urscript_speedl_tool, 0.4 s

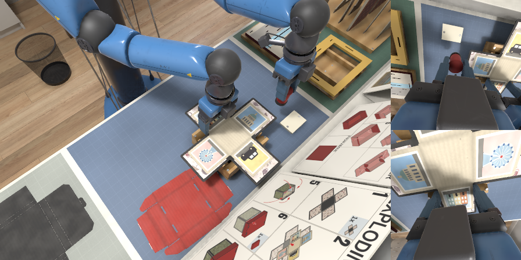R 53 621 343, 0 100 0, -75 0 -66, 80. L 246 567 403, 9 99 -10, -76 1 -65, 33. Base. Camera 694, -1 89 45, 100 1 0

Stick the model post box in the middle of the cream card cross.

speedl(in_tool([0.000, 0.000, 0.000, 0.00, 0.00, 0.00]), a=5) # right
rq_move(0) # right
speedl(in_tool([-0.001, 0.000, 0.000, 0.00, 0.00, 0.00]), a=5) # left
rq_move(193) # left
set_base([0.000, 0.000, 0.000])
